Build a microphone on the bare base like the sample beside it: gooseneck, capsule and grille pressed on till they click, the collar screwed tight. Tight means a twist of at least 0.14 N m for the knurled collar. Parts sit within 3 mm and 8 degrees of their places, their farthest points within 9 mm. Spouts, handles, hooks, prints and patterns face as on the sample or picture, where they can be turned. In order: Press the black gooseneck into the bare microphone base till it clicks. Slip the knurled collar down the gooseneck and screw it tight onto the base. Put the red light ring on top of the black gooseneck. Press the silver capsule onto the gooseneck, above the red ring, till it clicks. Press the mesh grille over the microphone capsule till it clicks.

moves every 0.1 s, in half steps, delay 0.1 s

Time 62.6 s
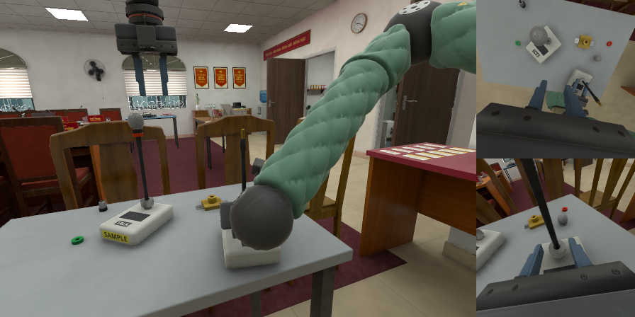C514 R502562371489542590599500513050e595468379 L456496375500600500596500530034e399450263

R559458484483500498500
R591484515472502498497
R611500536466502497497
R611508543462500495500e669506513
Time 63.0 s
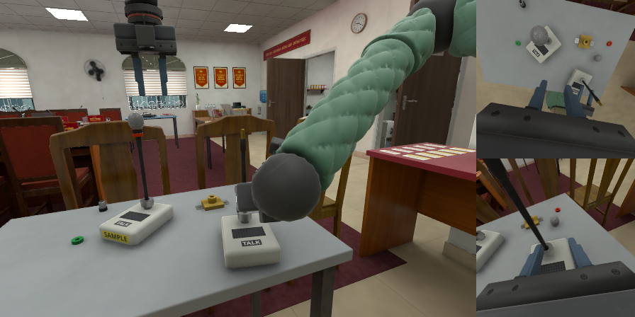C514 R516555369490555583599500512049e620463381 L456496375500600500596500530034e399450263

R595510555456500494500e668508502
R573508569452500494500
R535508584452500494500
R497508597452500494500
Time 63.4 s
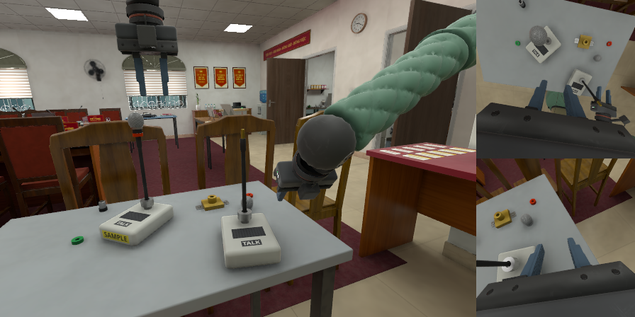C514 R532557380492575565599500512047e645464381 L456496375500600500596500530034e399451263

R463508598456500494497
R448506593462500495500
R441504589464500496500e447536518
R443504586466500497500e439542519
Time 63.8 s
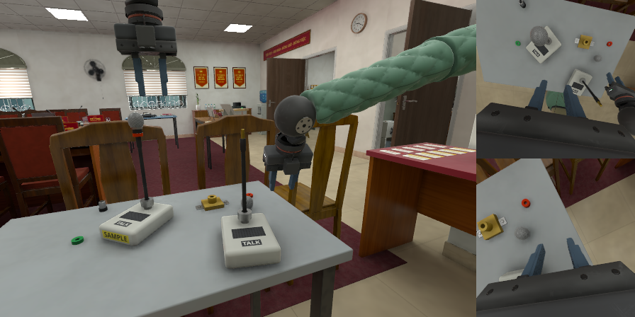C514 R527559400496592538599500512044e650469382 L456496375500600500595500530034e399451263

R443502586466500497500e428550520
R442504587466500497500e414558521
R448512579470500497500e412560517
R456522568475500497500e416562513
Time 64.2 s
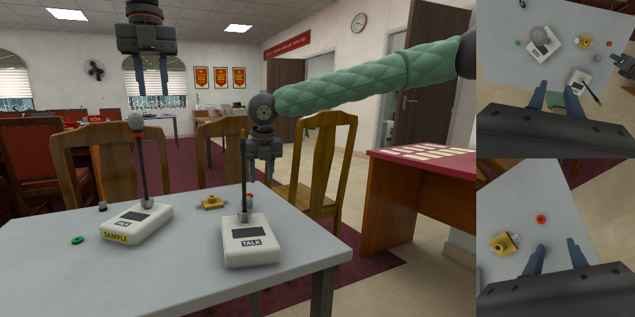C514 R515561418499599513599500512044e637477386 L456496375500600500596500530034e399450263

R473530542483500498500e436552509
R489526514e462538506
R500514500
hold
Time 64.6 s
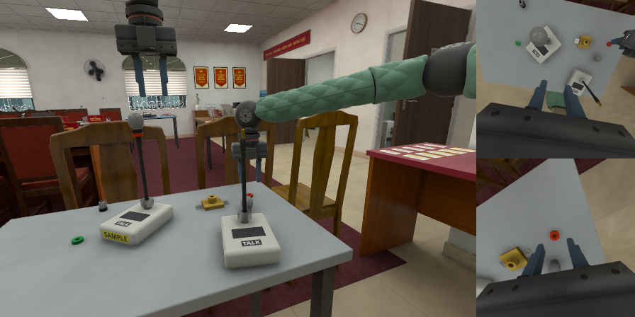C514 R508566428500600499599500512044e626485387 L456496376500600500596500530034e399450263

R503498499
hold
hold
hold
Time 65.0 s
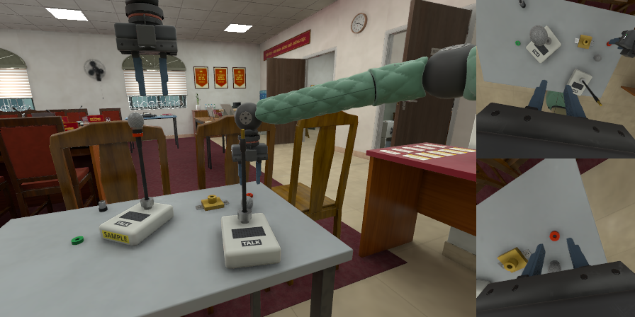C514 R508567428500600500599500512044e626486387 L456496375500600500596500530034e399450262

hold
R504494500
hold
hold
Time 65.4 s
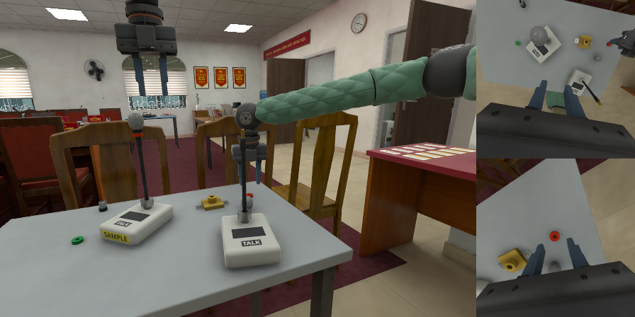C514 R508567428500600500599500512044e626486387 L456496375500600500596500530034e399450262

hold
R500510500
R498522499500500500495
R498538499
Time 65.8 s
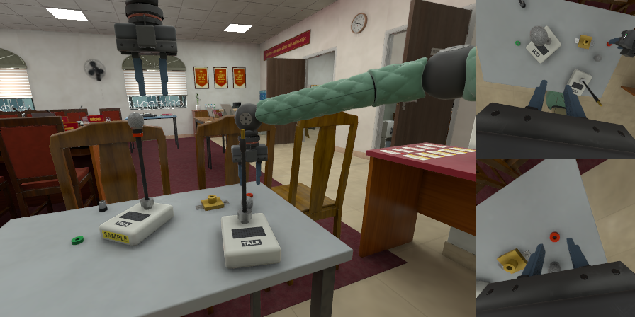C514 R508569428500600500599500512044e626486387 L456496375500600500596500530034e399450263

R500544500
R501542498e479530503
R503528499e481524502
R503512499
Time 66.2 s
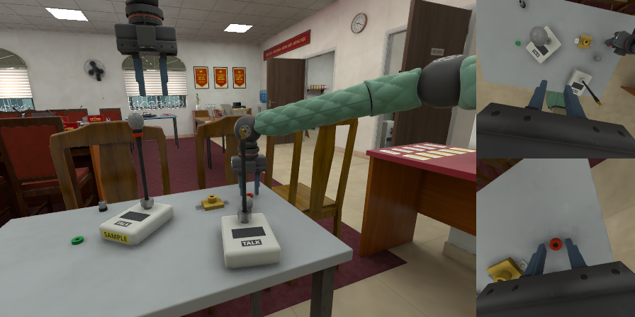C514 R507578429500600500599500512039e624491388 L456496376500600500596500530034e399450263

R504504497500500500497
hold
hold
hold
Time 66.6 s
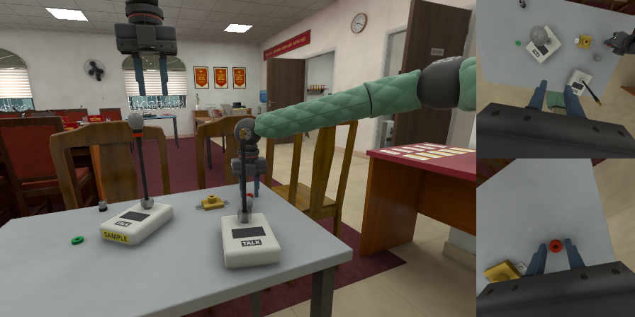C514 R507579428500600500599500512036e624492388 L456496375500600500596500530034e399450262

hold
R503496499500500500475
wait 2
R501496498
R501490498
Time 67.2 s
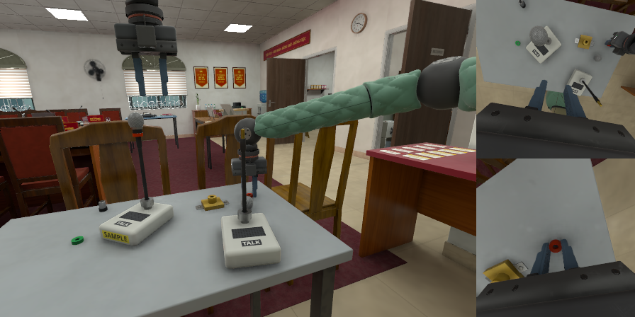C514 R507579428500600500599500512023e624492388 L456496375500600500596500530034e399451263

R501480498
R503460499
R502438496e493480497
R501420485e495470496
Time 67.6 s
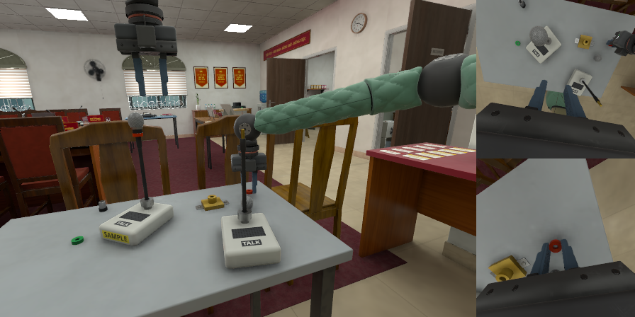C514 R507572428500600500599500512023e625489388 L456496376500600500596500530034e399451262

R500414464e498464495
R499410448e503460493
R499412437e502460492
R497414434e500462491
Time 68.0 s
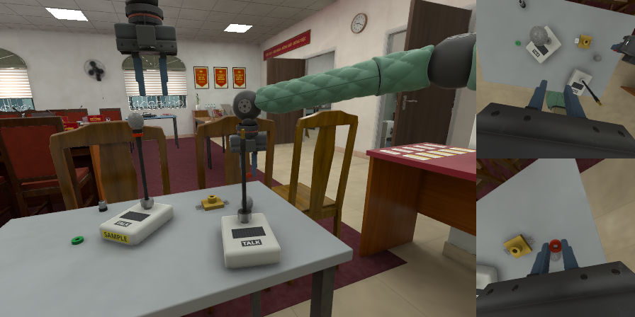C514 R507556421500600500599500512023e627481386 L456496375500600500596500530034e399450262

R496412431e500464491
R496414431e498464490
R498412430e496460489
R497412432e495462488
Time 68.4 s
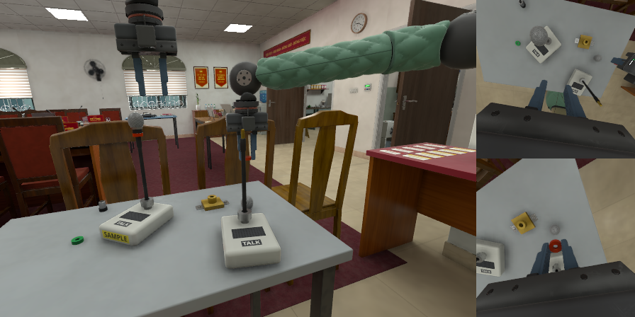C514 R506539407500600500599500512023e629470384 L456496375500600500596500530034e399450263

R497412432e493462488
R497414432e491462487
R497416432e489462486
R497420428e489464486
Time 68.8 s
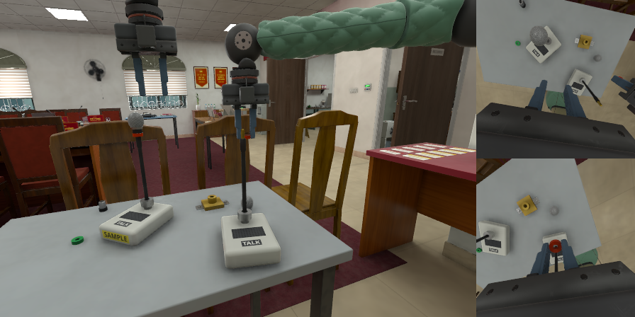C514 R505521393500600500599500512023e631460381 L456496375500600500596500530034e399450263

R496426420e487466485
R496438416e486470487
R496458418e485478490
R498482437e484492497
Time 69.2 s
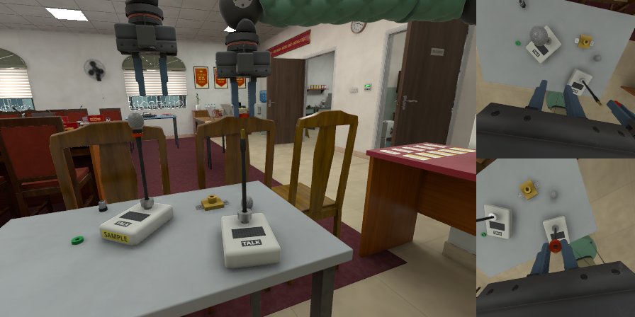C514 R503508377500600500599500512023e630450377 L456496375500600500596500530034e399451263

R499506466e487508505
R503516490e489516508
hold
hold
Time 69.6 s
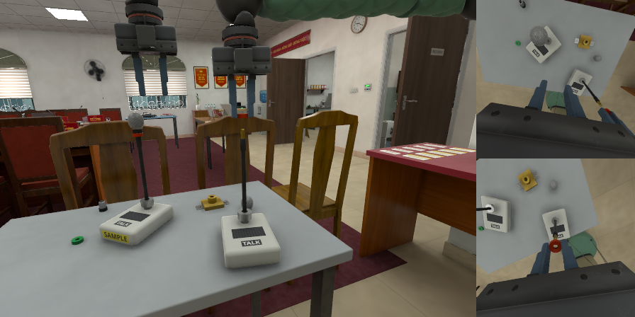C514 R503509370500600500599500512023e629449376 L456496376500600500596500530034e399450263

R502496496
hold
hold
R503508499
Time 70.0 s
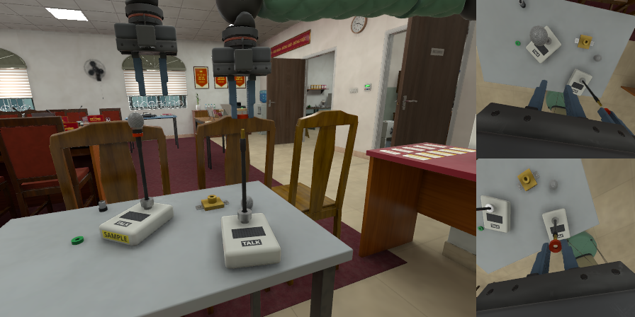C514 R503509370500600500599500512023e629449376 L456496375500600500596500530034e399450263

R504518502
R504522502
R503520499
R502518496
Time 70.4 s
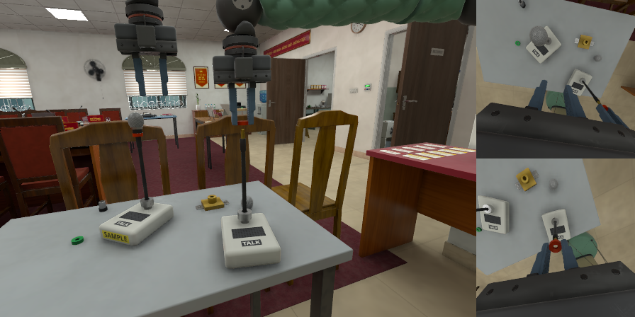C514 R503513371500600500599500512023e629451377 L456496376500600500596500530034e399450263

R502518496
R503516499e491512505
R503516499
R503514499
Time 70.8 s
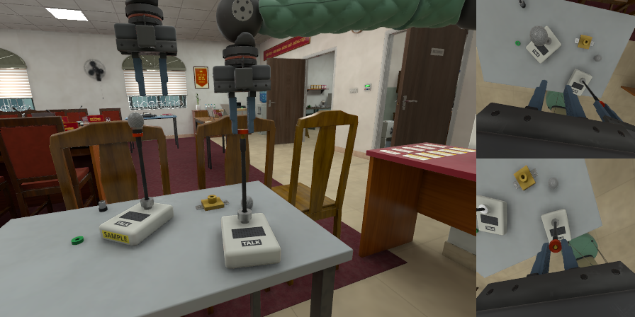C514 R503517371500600500599500512023e629452378 L456496375500600500596500530034e399450263

R504514497
R503506499
hold
hold
hold
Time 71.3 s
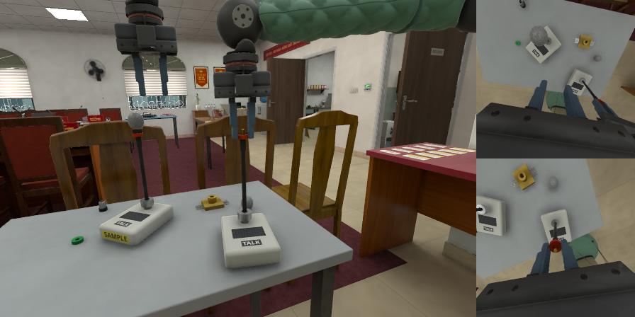C514 R503519370500600500599500512023e628453378 L456496375500600500596500530034e399450263

R503498499502500501519 L492500498
L476506499
R503496499 L451516501
R503494499 L428526501e482530491
R501482498 L411534501e480534486
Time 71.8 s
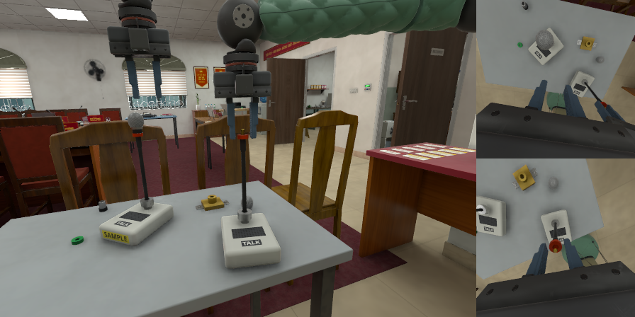C514 R503519370500600500599500512042e628453378 L450498376500600500596500530034e397453261

R505468498 L403536504e480536486
R517448502 L403540508e483538494
R534436508 L407546513e487536505
R567454517 L413558522e492534516
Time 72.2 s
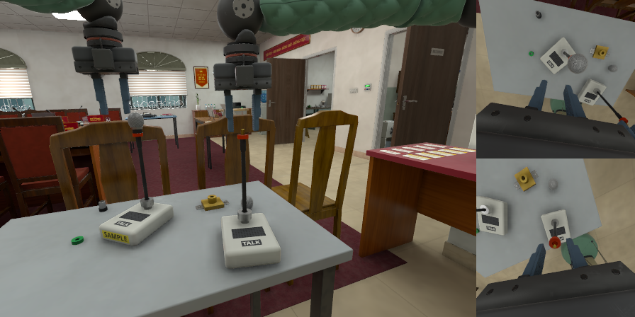C514 R504514371500600501599500512042e630451377 L431506377500600500596500530034e392459256

R599486526 L424564532500500500503
R616510532e601528502 L435574542
R614518531e597528498 L446574547
R613522528498500499500e597532494 L450580553501500503500
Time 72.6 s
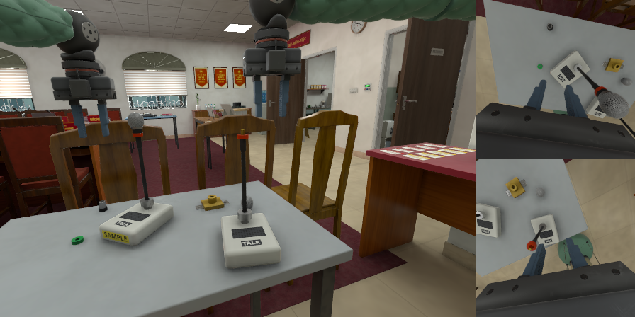C514 R521509376500600501599500512042e648451376 L414520383501600500596499530037e391466258

R609524526e595538493 L458582555
R609526528e595538488 L462582555
R612528530e595540484 L461582557
R610528529e592542480 L463582558
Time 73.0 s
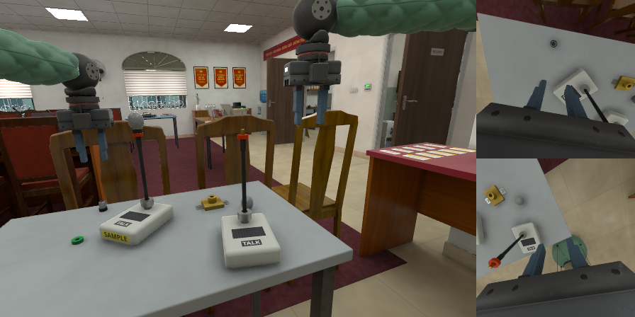C514 R547516383500600500599500512042e676459371 L403540396500600499596500530037e393474271

R609526528e589542477 L465580554
R604524528e581540475 L471578546
R593522523e570536476 L479572534
R570514516 L488556521
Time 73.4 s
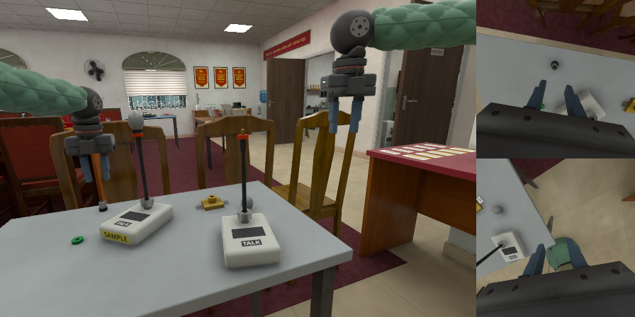C514 R568522389500600500599500512042e695466365 L395558407500600499596500530037e397482282

R545508508 L496536507
R521502503 L500516500
hold
hold
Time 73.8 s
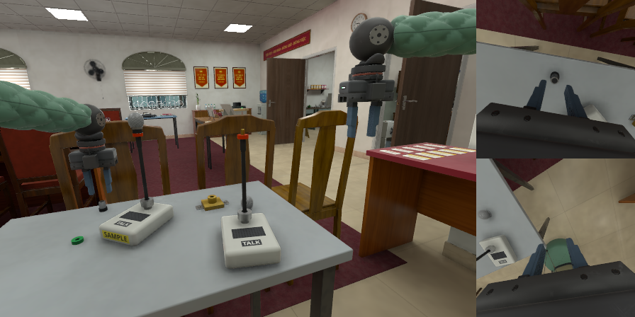C514 R576524391500600500599500512042e700469363 L394565409500600500595500530037e397485284

hold
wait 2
L500494496
hold
L502494496
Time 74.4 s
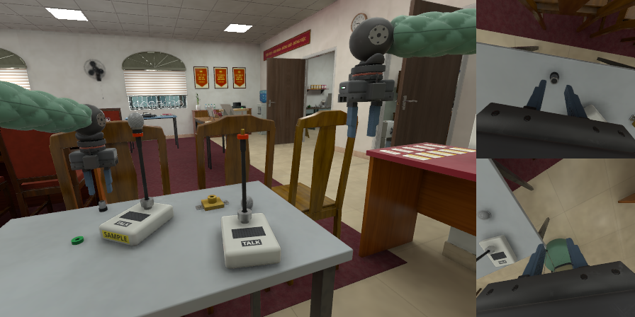C514 R576524391500600500599500512042e700469363 L394565409500600500596500530037e397485283

hold
hold
L501508498
L498522499500500500497
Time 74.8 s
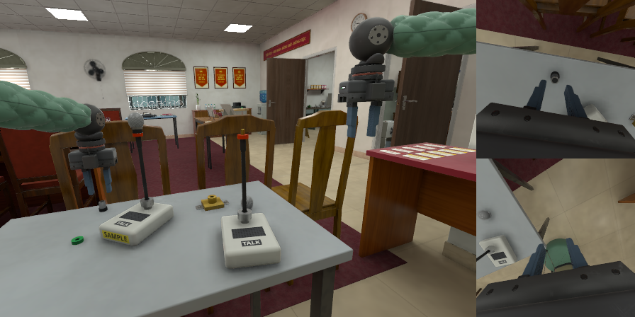C514 R576524391500600500599500512042e700469363 L394565409500600500596500530037e397485283

L498538499
L500544500e511526523
L501540498e511522523
L501528498
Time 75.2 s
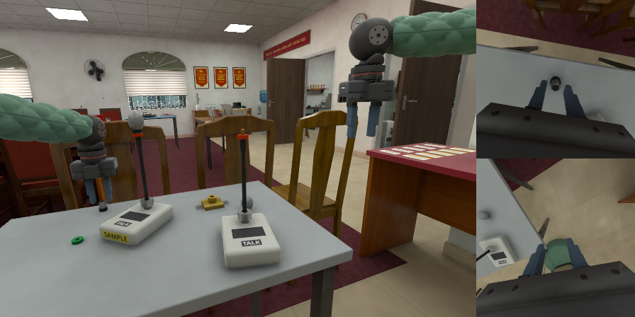C514 R576524391500600500599500512042e700469363 L394573409500600500596500530034e397488284

L502514496
hold
hold
hold
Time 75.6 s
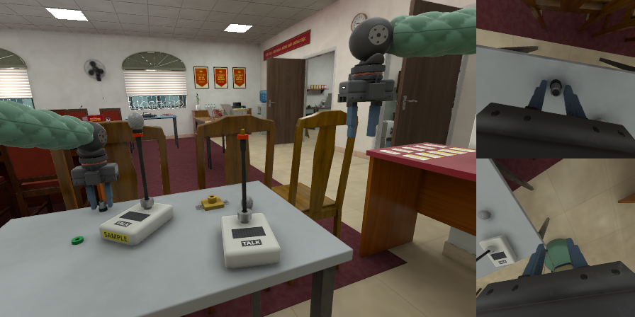C514 R576524391500600500599500512042e700469363 L394576409500600500596500530034e397489285

L503496499500500500466
hold
hold
hold
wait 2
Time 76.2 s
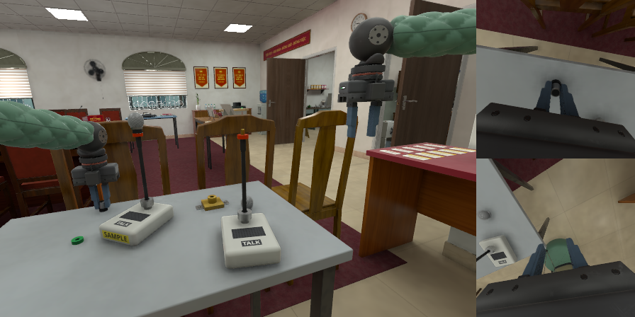C514 R576524391500600500599500512042e700469363 L394576409500600500596500530017e397489285

L501488498
L501476498
L503454499
L504432500e511480510
L515412501e513470511
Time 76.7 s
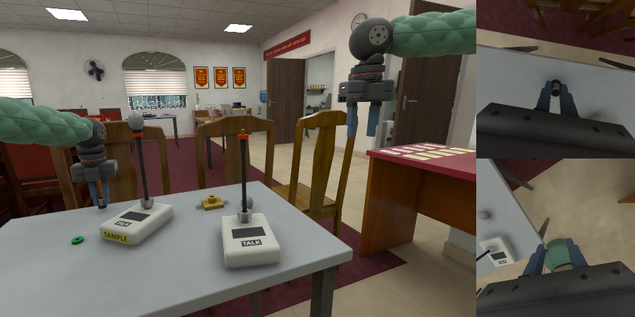C514 R576524391500600500599500512042e700469363 L394572409500600500596500530017e397488284

L533402505e516468517
L547396509e520464519
L553396510e524462525
L554396508e524462523
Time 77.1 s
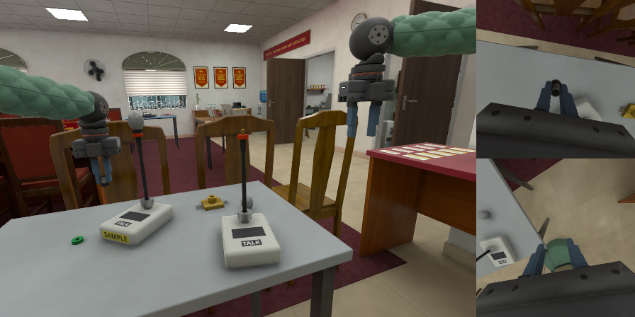C514 R576524391500600500599500512042e700469363 L399554410500600500596500530017e398479284

L554396508e527462527
L556396509e529464527
L557400506e529466527
L564400502e528464525
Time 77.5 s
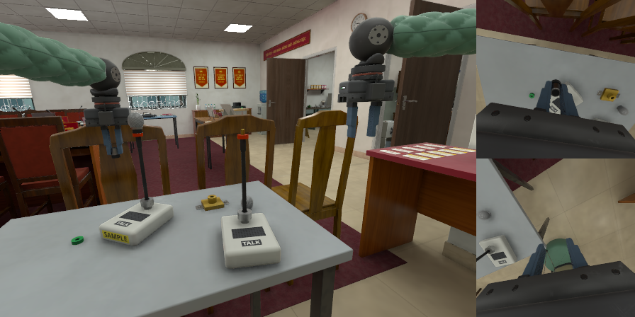C514 R576524391500600500599500512042e700469363 L411530412500600500595500530017e403468285

L572404495e527462522
L579414488e525464517
L586424479e523466511
L590436470
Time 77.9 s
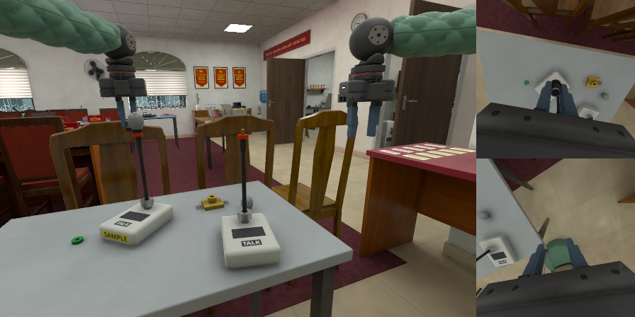C514 R576524391500600500599500512042e700469363 L424514412500600500596500530017e405460285

L595446464
L600460455e511478501
L598472450e509480500
L598482445e507484499
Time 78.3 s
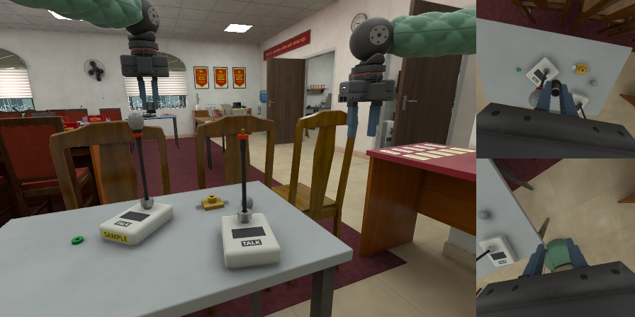C514 R576524391500600500599500512042e700469363 L444503405499600500595501530017e407454283

L597490443e507488499
L600496440e508488502
L599498439e509488504
L598500441e512488508
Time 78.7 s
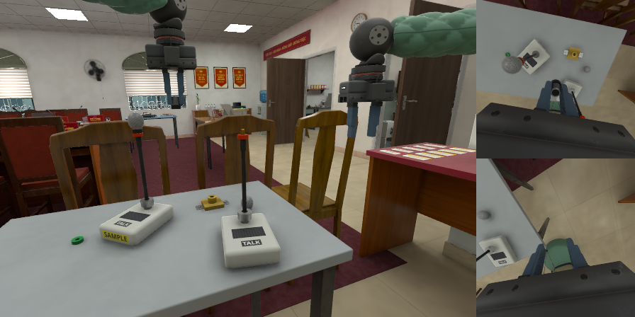C514 R577524391500600500599500512042e700469363 L464501393499600500596501530017e408449280

L598500441e514488511
L596498440e515488514
L599498439e519484516
L593502441e520484519
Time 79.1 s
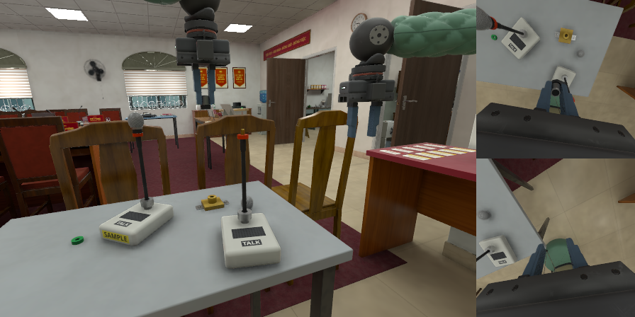C514 R577524391500600500599500512042e700469363 L484501381499600500595501530017e410445279

L583506447e521488521
L564514460e516496521
L533522478e508508520
L508520493e501512516
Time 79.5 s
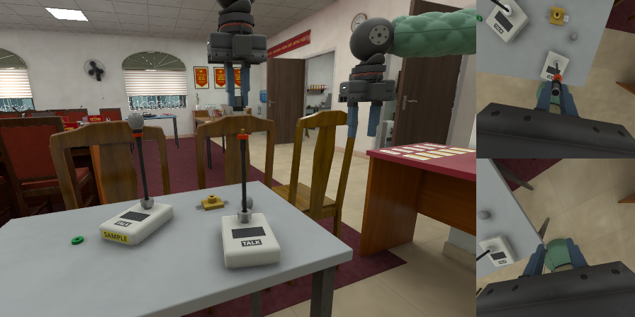C514 R577524391500600500599500512042e700469363 L502503371499600500596501530017e413441281

L499510497
hold
hold
hold
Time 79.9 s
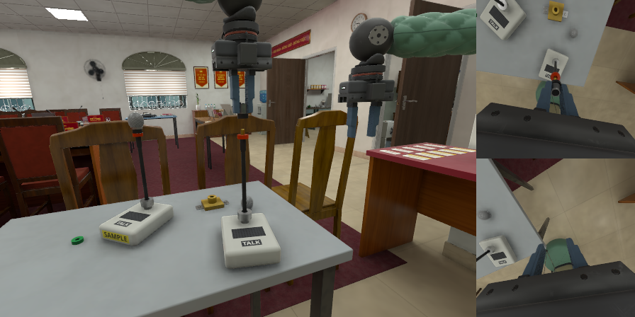C514 R576524391500600500599500512042e700469363 L503506370500600500595500530017e413442282

hold
L499498497
L497500496
hold
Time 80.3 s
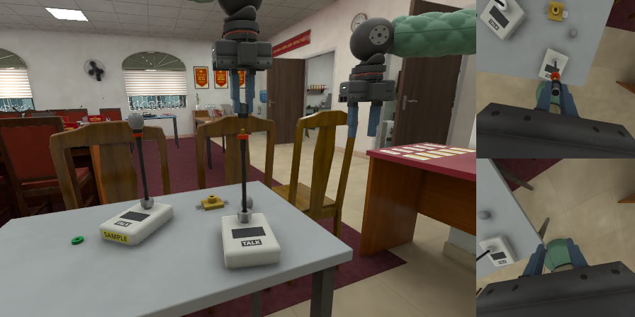C514 R577524391500600500599500512042e700469363 L503506370500600500596500530017e413442282

hold
hold
L498508499
L498520499
L496526498
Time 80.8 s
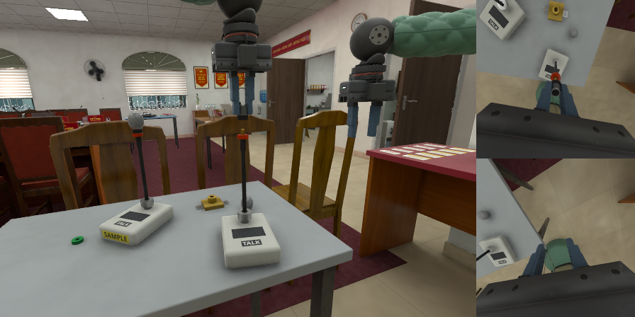C514 R577524391500600500599500512042e700469363 L503508370500600500596500530017e413442282

L497524496
L499520497
L499518497
L499518497
